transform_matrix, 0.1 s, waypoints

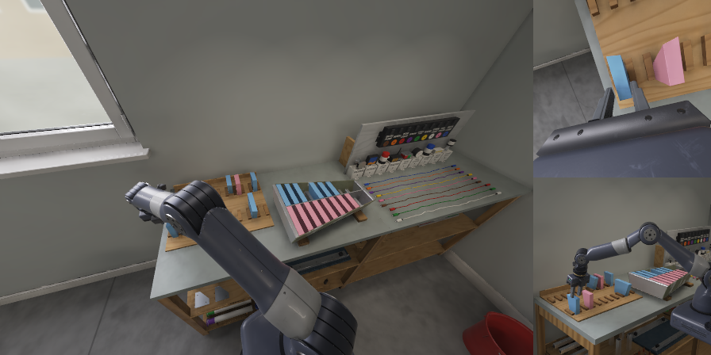R 580 424 118, 27 0 -96, 1 -100 0, 32. Base. Camera 23 133 760, 73 -20 -65, -26 -97 0
matrix: 0.964 0.011 0.265 0.580 0.010 -1.000 0.002 0.424 0.265 0.000 -0.964 0.118; gripper: 0.032
base: 0.000 0.000 0.000

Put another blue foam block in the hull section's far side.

matrix: 0.964 0.011 0.264 0.579 0.012 -1.000 -0.002 0.423 0.264 0.005 -0.964 0.096; gripper: 0.029
base: 0.000 -0.001 0.000
